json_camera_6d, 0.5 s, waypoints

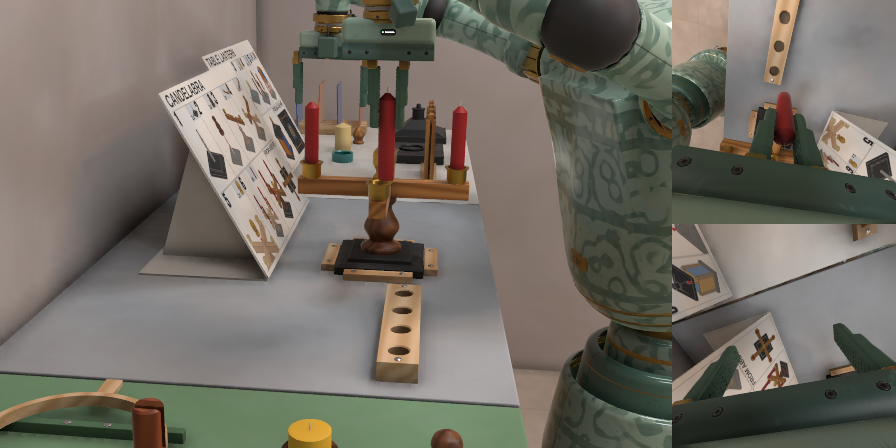R -9 -231 1545, -2 96 29, 98 8 -19, 110. L 64 -133 1049, -1 96 29, -99 -4 10, 20. Base. Camera 432, 1 -96 -29
{"right": {"position": [-0.009, -0.231, 1.545], "rotation": [0.203, -0.281, 0.938, 0.979, 0.076, -0.189], "gripper": 0.110}, "left": {"position": [0.064, -0.133, 1.049], "rotation": [-0.107, 0.292, -0.950, -0.994, -0.037, 0.101], "gripper": 0.020}, "base": [0.000, 0.000, 0.000]}

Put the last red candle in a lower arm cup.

{"right": {"position": [-0.009, -0.231, 1.545], "rotation": [0.191, -0.281, 0.941, 0.982, 0.071, -0.178], "gripper": 0.110}, "left": {"position": [0.060, -0.149, 1.116], "rotation": [-0.107, 0.294, -0.950, -0.994, -0.041, 0.099], "gripper": 0.000}, "base": [0.000, 0.000, 0.000]}
